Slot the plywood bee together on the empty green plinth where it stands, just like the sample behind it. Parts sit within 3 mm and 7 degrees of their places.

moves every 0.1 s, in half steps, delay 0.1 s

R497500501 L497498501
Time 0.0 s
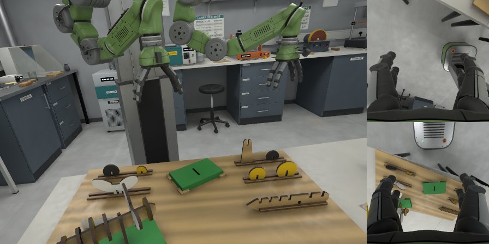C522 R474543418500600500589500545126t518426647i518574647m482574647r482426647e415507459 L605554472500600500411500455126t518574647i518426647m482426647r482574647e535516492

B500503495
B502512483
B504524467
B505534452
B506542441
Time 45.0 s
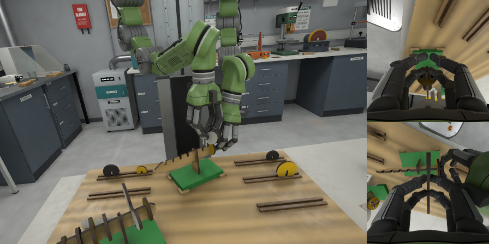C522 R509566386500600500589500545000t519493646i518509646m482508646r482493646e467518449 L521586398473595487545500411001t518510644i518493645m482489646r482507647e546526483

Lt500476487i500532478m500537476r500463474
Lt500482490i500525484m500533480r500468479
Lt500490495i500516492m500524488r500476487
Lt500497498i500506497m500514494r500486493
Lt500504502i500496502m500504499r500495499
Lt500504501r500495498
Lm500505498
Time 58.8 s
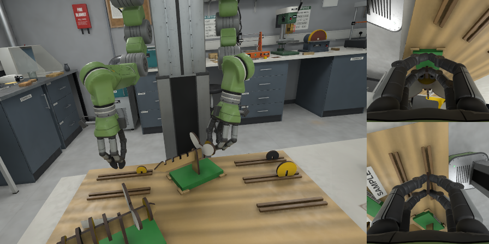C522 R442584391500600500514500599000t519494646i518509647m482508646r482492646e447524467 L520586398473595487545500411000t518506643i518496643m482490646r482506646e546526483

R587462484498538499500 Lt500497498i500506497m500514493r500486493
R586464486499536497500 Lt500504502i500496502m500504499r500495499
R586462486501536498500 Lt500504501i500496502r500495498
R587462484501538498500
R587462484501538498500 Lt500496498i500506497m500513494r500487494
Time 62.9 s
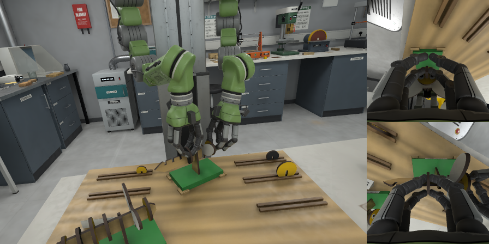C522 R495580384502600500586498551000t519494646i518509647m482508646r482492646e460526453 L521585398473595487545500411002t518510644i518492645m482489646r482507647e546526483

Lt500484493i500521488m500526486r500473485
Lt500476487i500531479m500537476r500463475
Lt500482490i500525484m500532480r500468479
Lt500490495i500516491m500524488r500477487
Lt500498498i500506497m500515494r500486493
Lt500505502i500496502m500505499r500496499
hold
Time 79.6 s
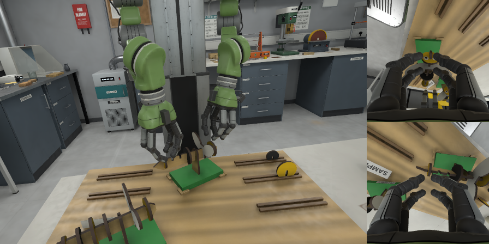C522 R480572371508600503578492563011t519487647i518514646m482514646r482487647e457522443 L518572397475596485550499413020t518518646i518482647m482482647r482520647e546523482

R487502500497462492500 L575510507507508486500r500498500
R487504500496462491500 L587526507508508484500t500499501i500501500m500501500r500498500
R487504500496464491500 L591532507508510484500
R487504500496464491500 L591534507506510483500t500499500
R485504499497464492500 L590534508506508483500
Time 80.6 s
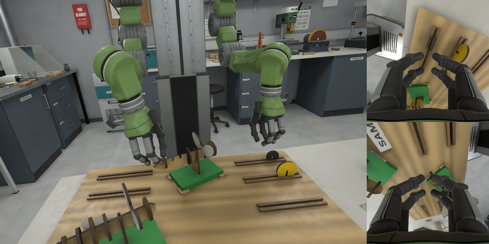C522 R473574370521597507517489598011t519487647i518514646m482514646r482487647e452520442 L561584401498600500536500407017t518516646i518484647m482484646r482516647e548522477

R486508502496464491500
R487506500496464491500 L497498501
R488504498496462491500
R489506499496462491500
R491510500496464491500
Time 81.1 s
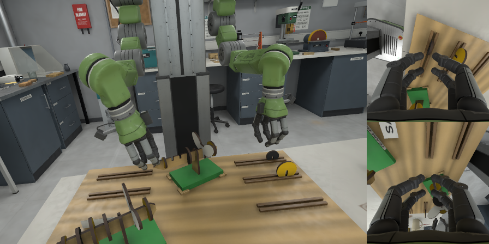C522 R469576369527596512481493598011t519487647i518514646m482514646r482487647e449519439 L563584401500600500535500406017t518516646i518484647m482484646r482516647e548521477

R493512501496466491500
R497510501496470491500
R499506502496478491500
R499504502498488495500
R499500502
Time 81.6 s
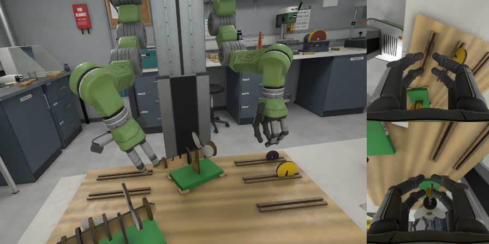C522 R468579369531594517452500588011t519487647i518514646m482514646r482487647e448517436 L563584401500600500535500406017t518516646i518484647m482484646r482516647e548521477

hold
hold
hold
R502506510499504502500t500496500i500503500m500503500r500496500e502518510 L499506502500508500500t500502500i500498500m500498500r500502500e502512496
R502514517500510504500 L501512503500516500500
R506520519500512504500 L501516503500524500500
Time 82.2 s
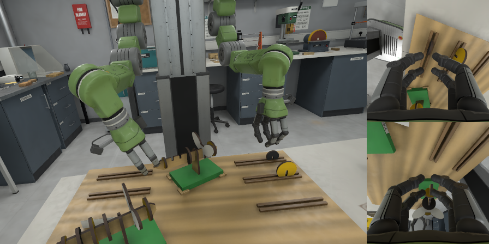C522 R468581370531594516454500589014t519485647i518515646m482515646r482485647e448520438 L563586401500600500531500405018t518517646i518483647m482483646r482517647e548522477

R506518514498510504500 L502520501500530500500
R506522514 L500528500500530500500
R505520507 L500530500500526500500
L499528502
R502502501 L499524502499504502500
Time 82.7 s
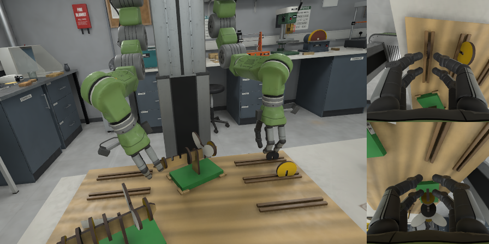C522 R469586373529594514459499591018t519483647i518517646m482517647r482483647e449523441 L563592401500600500507500400020t518518646i518482647m482482647r482518647e548524476

L501514503
L501504503
hold
hold
R499500502
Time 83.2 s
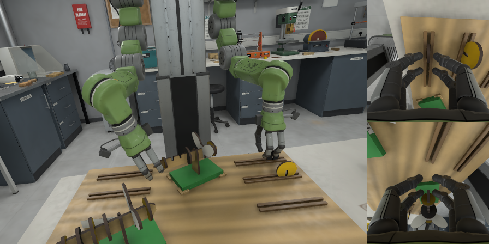C522 R470586373529594514459499591018t519483647i518517646m482517647r482483647e449523441 L563595401500600500507500400020t518518646i518482647m482482647r482518647e548524476

hold
hold
hold
Rt500505500i500496500m500495500r500506500 Lt500496500i500506500m500505500r500495500
hold
Rt500505500i500496500m500495500 Lt500496500r500495500
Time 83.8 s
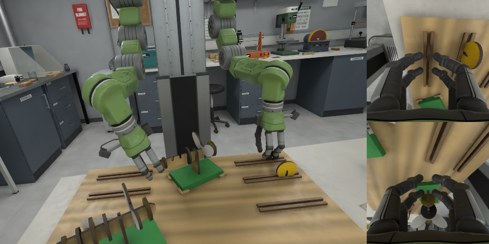C522 R470586373529594514459499591012t519486647i518515646m482514647r482487647e449523441 L563595401500600500507500400014t518515646i518485647m482485647r482515647e548524476

Rt500505500i500495500m500495500r500506500 Lt500496500i500506500m500505500r500495500
Rt500505500i500495500m500495500r500506500 Lt500496500i500506500m500505500r500495500
Rt500505500i500495500m500495500r500506500 Lt500496500i500506500m500505500r500495500
Rt500505500i500495500m500499500r500501499 Lt500496500i500506500m500505500r500494500
Rt500504500i500495500m500500499 Lt500501500i500501499m500505500r500494500
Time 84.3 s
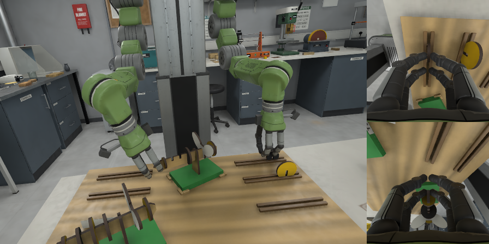C522 R470586373529594514459499591000t519493647i518509647m482510648r482491648e449523441 L563595401500600500507500400004t518511647i518491647m482491647r482509647e548524476

Rt500502499i500497499m500494498r500507497 Lt500496498i500508496m500506497r500494497
Rt500510494i500485492m500482491r500520491 Lt500485493i500522488m500519490r500481489
Rt500504497i500493496m500490496r500511496 Lt500476487i500533479m500531480r500469479
Rt500502499i500497498m500493498r500508498 Lt500473484i500536475m500534476r500466475
R500498500 L500484500500502500500i500536475r500467476
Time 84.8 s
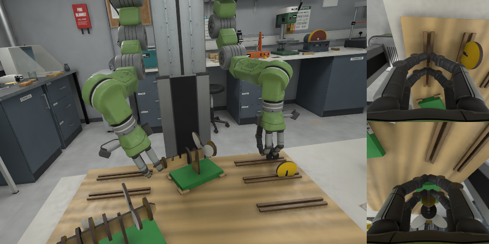C522 R470586373529594514459499591000t519494646i518507646m482510647r482492647e449523441 L563595401500600500507500400000t518509646i518494646m482495645r482505645e548524476

R501500498 L500458500500504500500t500475485
R503500495 L499432502500510500500r500467477
R503500495501500498500m500492497r500507497 L498410504500516500500
R502500496 L485402499501522498500
L461408493501528498500
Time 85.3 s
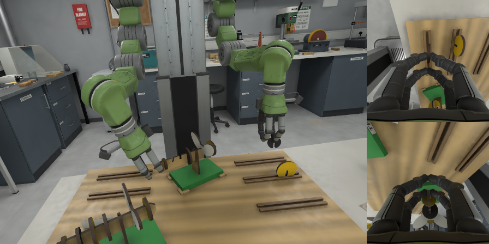C522 R470587372530594515459499591000t519494646i518507646m482510648r482492648e449522439 L562576401500600500495500400000t518509646i518494646m482495645r482504645e548518477

L436428489502534501500
L417452486502536501500
L404472484502534501500
L399482482502534501500
L397486481501534503500
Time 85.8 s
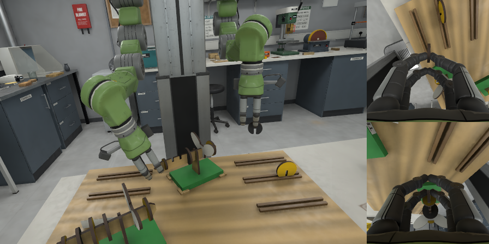C522 R470587371530594515459499591000t519494646i518507646m482510648r482492648e449522439 L542565397501600501467501406000t518509646i518494646m482495645r482504645e546514474

L396486483501534503500
L396486483499532502500e474486464
L397486481499532502500e471484460
L399486482499534502500e466486458
L399488482501534503500e462488456
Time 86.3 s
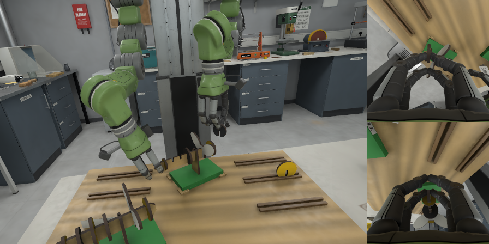C522 R470587371530594515459499591000t519494646i518507646m482510648r482492648e449522439 L511561391501600501437501423000t518509646i518494646m482495645r482504645e538510462

L399488482501534503500e456486455
L397488481499534502500e451484455
L401494483498534504500e451484459
L411506485498534504500
L436524489499532502500
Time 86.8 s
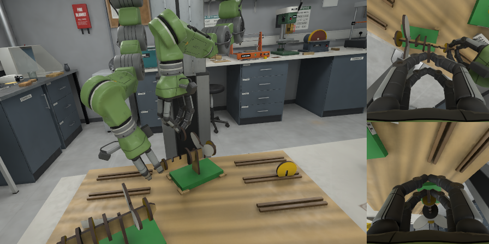C522 R470587371530594515459499591000t519494646i518507646m482510648r482492648e449523439 L485560385500600502415501447000t518509646i518494646m482495645r482504645e525505450

L470544493499526502500
L494542499500516504500
L504522502
L506504501499502502500
Rt500502499i500497499 L504500502
